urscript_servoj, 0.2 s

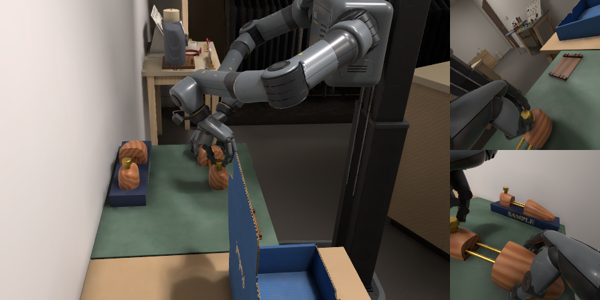R joints 49 45 -76 104 -155 43 -90, 464 42 29, -6 42 -91, 99 14 -1, 76, tips 17 0 124, 28 93 125, 6 94 125, -17 92 122. L joints 57 55 -72 102 99 -104 -135, 440 212 86, 0 0 -100, 97 -25 0, 17, tips 17 -31 123, 25 -65 124, 6 -65 124, -14 -43 56. Torso joints 713. Base. Camera 475 1337 703, -4 -89 -46, -100 4 2
servoj([0.8548, 0.7859, -1.3260, 1.8200, -2.6974, 0.7442, -1.5715]) # right
rq_move(52) # right
set_thumb([0.017, 0.000, 0.124]) # right
set_index([0.028, 0.093, 0.125]) # right
set_middle([0.006, 0.094, 0.125]) # right
set_ring([-0.017, 0.092, 0.122]) # right
servoj([0.9966, 0.9570, -1.2562, 1.7861, 1.7290, -1.8177, -2.3583]) # left
rq_move(210) # left
set_thumb([0.017, -0.031, 0.123]) # left
set_index([0.025, -0.065, 0.124]) # left
set_middle([0.006, -0.065, 0.124]) # left
set_ring([-0.014, -0.043, 0.056]) # left
set_torso([0.713])
set_base([0.000, 0.000, 0.0000])

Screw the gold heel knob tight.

servoj([0.8540, 0.7840, -1.3262, 1.8181, -2.6990, 0.7429, -1.5711]) # right
rq_move(92) # right
set_thumb([0.020, 0.036, 0.121]) # right
set_index([0.029, 0.073, 0.125]) # right
set_middle([0.006, 0.083, 0.124]) # right
set_ring([-0.020, 0.087, 0.121]) # right
servoj([0.9966, 0.9565, -1.2566, 1.7859, 1.7288, -1.8178, -2.3575]) # left
rq_move(247) # left
set_thumb([0.017, -0.034, 0.122]) # left
set_index([0.025, -0.064, 0.124]) # left
set_middle([0.006, -0.064, 0.124]) # left
set_ring([-0.013, -0.043, 0.056]) # left
set_base([0.000, 0.000, 0.0003])
